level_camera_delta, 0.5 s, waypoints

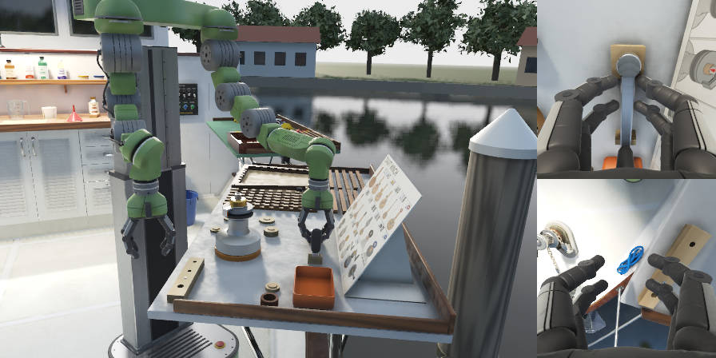R -285 464 951, 0 100 0, 94 0 33, 53, tips 18 -34 147, 18 34 147, -18 34 146, -18 -34 147. L 153 513 1167, 0 100 0, 99 0 -10, 22, tips 19 19 147, 18 -19 146, -18 -17 147, -18 18 147. Base. Camera 549, 1 28 96, 100 -2 0

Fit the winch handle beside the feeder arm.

R500500500500500500501t500500500i500500500m500500500r500499499 L500502500500500500492t499500500i500507501m500503499r500498499 B500500500
